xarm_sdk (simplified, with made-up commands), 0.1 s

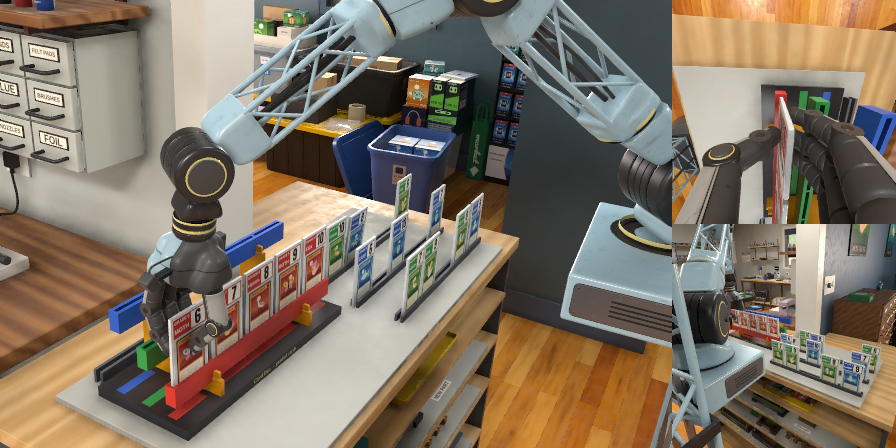R 661 528 157, 9 -1 -100, 99 -8 9, 3, tips 0 -15 175, 30 11 178, 0 11 178, -30 11 178. Base. Camera 92 1245 743, 39 -83 -40, -89 -45 5
arm.set_servo_cartesian([660.6, 528.0, 156.9, 174.6, 0.4, 85.4])
arm.set_gripper_position(19)
arm.move_thumb(0.0, -15.4, 175.2)
arm.move_index(30.3, 11.1, 177.8)
arm.move_middle(0.0, 11.3, 177.9)
arm.move_ring(-30.3, 11.3, 178.2)
base.move(0.0, 0.0, 0.0)

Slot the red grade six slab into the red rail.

arm.set_servo_cartesian([660.6, 528.0, 155.9, 174.6, 0.4, 85.4])
arm.set_gripper_position(31)
arm.move_thumb(0.0, -16.3, 175.2)
arm.move_index(30.3, 13.3, 177.7)
arm.move_middle(0.0, 13.4, 177.8)
arm.move_ring(-30.3, 13.5, 178.0)
base.move(-0.1, 0.0, 0.0)
